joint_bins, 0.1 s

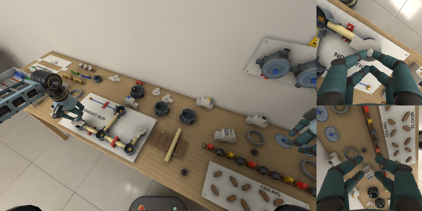R joints 95 111 -90 128 92 -95 -119, 298 -438 1072, 0 0 -100, -72 69 0, 22, tips 19 -19 131, 19 19 131, -19 19 131, -19 -19 131. L joints 58 64 -69 86 -103 82 115, 489 391 933, -1 0 -100, -8 100 0, 7, tips 17 12 130, 19 -11 130, -19 -4 130, -19 6 130. Torso joints 783. Base. Head 0 52. Camera 128 0 1476, 61 0 -79, 0 -100 0

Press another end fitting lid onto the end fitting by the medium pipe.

128 128 128 128 128 128 128 50 128 128 128 128 128 128 128 128 128 128 128 128 128 128 128 128 128 128 128 0 128 128 128 128 128 128 128 128 128 128 128 128 128 128 128 128 128 128
